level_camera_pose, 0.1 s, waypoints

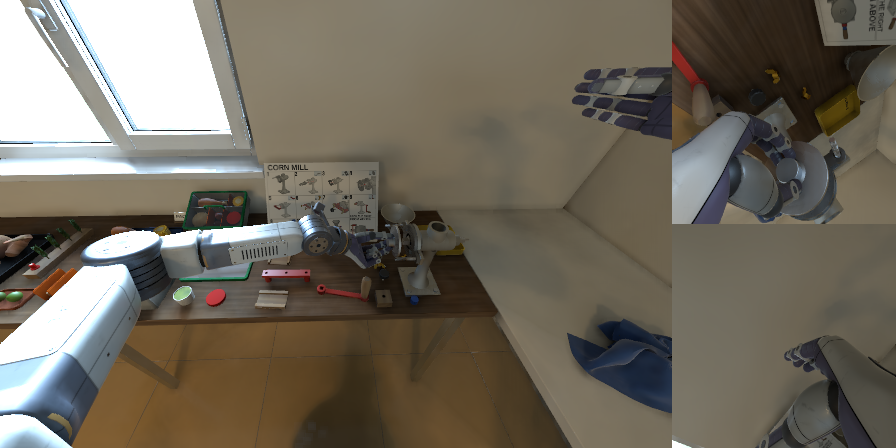R 356 49 358, -79 2 62, 62 4 79, 96, tips 15 -12 123, 21 106 124, 4 106 125, -13 107 122, -28 104 102. L 140 429 437, 97 -6 22, -3 -99 -15, 21, tips 17 -30 124, 25 -66 125, 6 -67 125, -10 -43 56, -22 -42 51. Head -2 40. Camera 620, 0 64 77, 100 0 0
R589512340421502562562504579096t500500500i500500500m500500500r500500500l500500500 L535607359597494522497401485021t500500500i500500500m500500500r500500500l500500500 E500500

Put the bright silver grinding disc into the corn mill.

L537607359597494522497401485007t504467486i497517494m500518492l501501500
